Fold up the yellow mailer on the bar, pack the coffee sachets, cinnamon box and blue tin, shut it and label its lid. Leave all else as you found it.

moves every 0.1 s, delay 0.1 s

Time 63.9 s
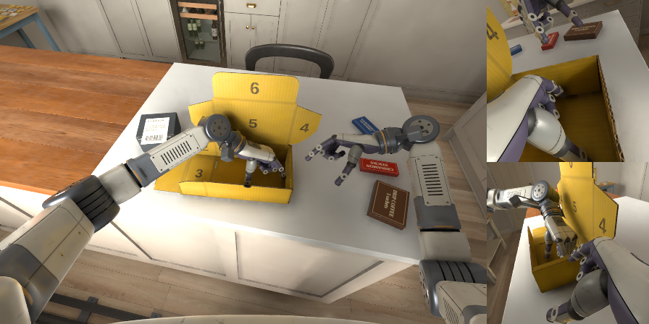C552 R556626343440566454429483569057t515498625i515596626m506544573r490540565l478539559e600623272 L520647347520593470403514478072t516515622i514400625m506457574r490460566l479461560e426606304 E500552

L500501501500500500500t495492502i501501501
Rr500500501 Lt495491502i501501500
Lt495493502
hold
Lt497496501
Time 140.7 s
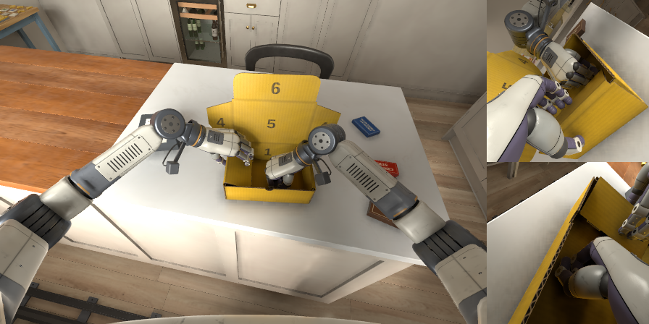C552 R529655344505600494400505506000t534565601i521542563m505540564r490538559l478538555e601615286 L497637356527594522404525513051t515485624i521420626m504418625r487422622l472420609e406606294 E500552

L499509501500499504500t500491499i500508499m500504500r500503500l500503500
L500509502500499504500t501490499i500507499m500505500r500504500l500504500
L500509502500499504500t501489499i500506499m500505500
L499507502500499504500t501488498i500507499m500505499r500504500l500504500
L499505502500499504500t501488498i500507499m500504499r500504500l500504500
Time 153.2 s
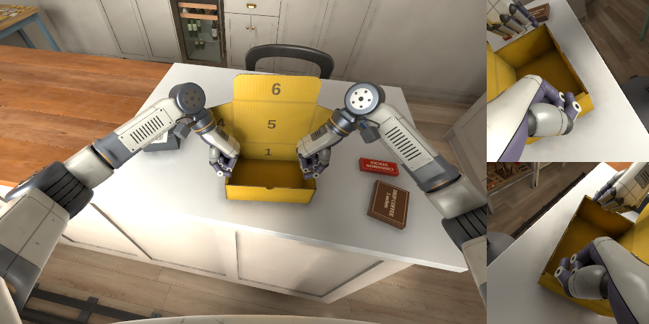C552 R551631340515595474401516502000t534564603i521542563m505540564r490538559l478538555e610603291 L488636345484596475402487512000t536433597i521458563m505460564r490462558l478463554e416598307 E500552

R505515502 L501491500t494504509
R501515501 L500482501t495505508
R500513500 L499481501t497503505
R500513499 L499488500t501498498
R501515499 Lt502497495m500501500
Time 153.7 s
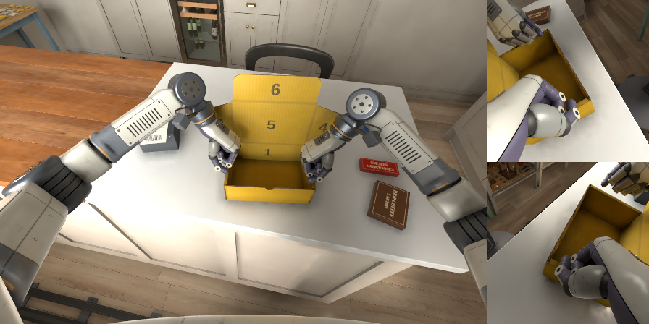C552 R553636340515595472401516502000t535566599i521542563m505540564r490538559l478538555e610604289 L488630344482595475402484512000t531439608i521458563m505459564r490462559l478463554e416595307 E500552

R501517499 Lt503496495
R501517500t498498504 Lt502498497
Rr500499500 Lt501498498
R501513499t497497506
R500507499t497496507 L501501503
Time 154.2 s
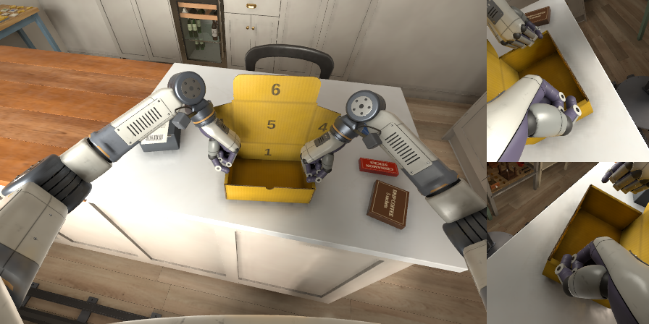C552 R553637341514595473401514501000t535567597i521542563m505540564r490538558l478538555e610604289 L488630345482595475402484511000t534436603i521458563m505460564r490462559l478463554e416595308 E500552

R500501500t497496508
R499495500t497497507
R499488500t497496507
R500479500
R500479500t500500499
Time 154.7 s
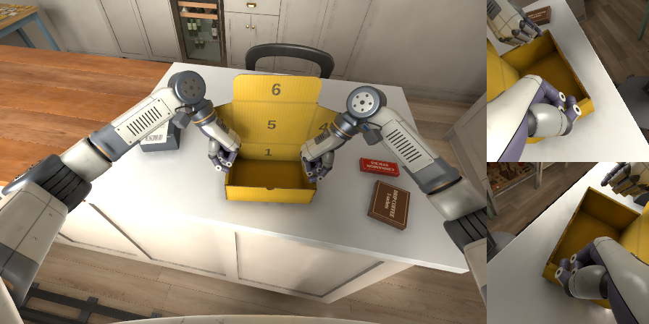C552 R552633340515595472401516502000t533563605i521542564m505540564r490537559l478538555e610603289 L488629344482595474402484512000t534436603i521458563m505460564r490462559l478463554e416595307 E500552

R500488500t501502498
Rt502502497
R500500500t501502497
hold
hold
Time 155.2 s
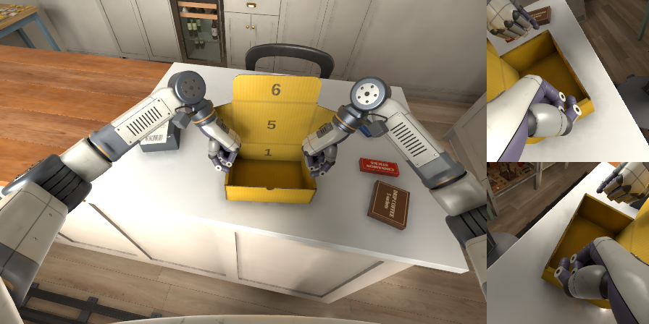C552 R552629340516595472401517502000t535564603i521542563m505540564r490537559l478538555e610601290 L488629344482595475402484512000t534436603i521458563m505460564r490462559l478463554e416595307 E500552

hold
L500499499
L500499498
L500499498
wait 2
R502499499 L499498500500499500500
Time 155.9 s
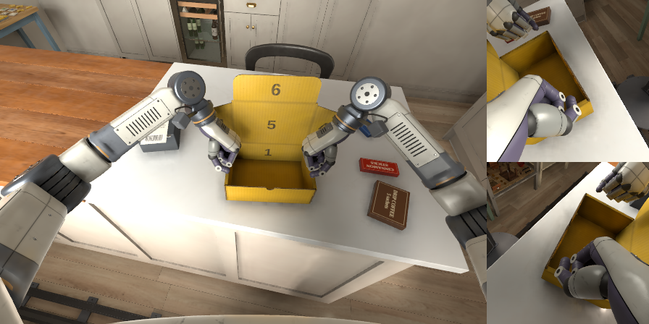C552 R552629340516595472401517502000t535565602i521542563m505540564r490537559l478538555e610601290 L488629344482595475402484512000t534436603i521458563m505460564r490462559l478463554e416595307 E500552

R514493496502503501500 L495488502500491498500
R527487493505507501500 L490478504500482497500
R540491489507511502500 L486477504500475495500
R546500486508512502500 L484482502501472495500
R550506486508513502500 L483486503501470495500
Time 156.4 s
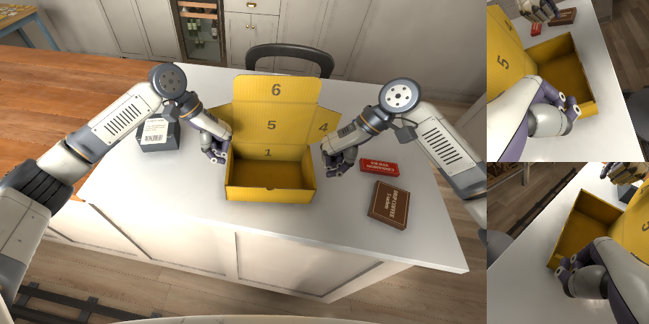C552 R564626337511597477402514513000t535565602i521542563m505540564r490537559l478538555e619599282 L484622345494596471402489486000t534436603i521458563m505460564r490462559l478463554e409594304 E500552

R550507487508512503500 L483487504500470494500
R549508488508512503500 L483489505500470494500e470498476
R549508488509513502500 L484490504500470495500
R548507487509513502500 L484490503500471495500
R547507486508512502500e525445456 L484489503501472495500
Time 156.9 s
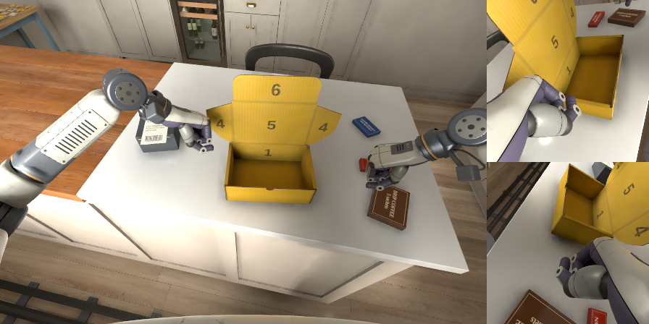C552 R589630331503600491407506537000t535565602i521542563m505540564r490537559l478538555e636590256 L477616347517595475422498437000t534436603i521458563m505460564r490462559l478463554e394594292 E500552

R539506489506509502500e518447469 L485490503501472495500
R529505493505507501500e509466478 L486490503500473495500
R518504497503505501500e503487485 L486491504500473494500
R509503498 L485490506500472494500
L486488507500471492500
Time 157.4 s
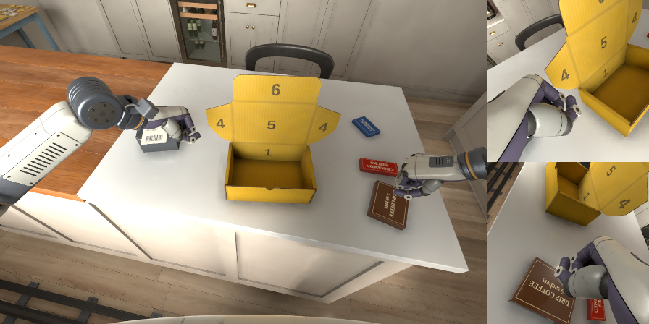C552 R604632327500600500413500549000t535565602i521542563m505540564r490537559l478538555e644571240 L470610349535593489460505408000t534436603i521458563m505460564r490462559l478463554e384593281 E500552

L487486508499471491500
L489484511499472488500
L492482516499473485500
L495481522499477481500
L499479528500481477500
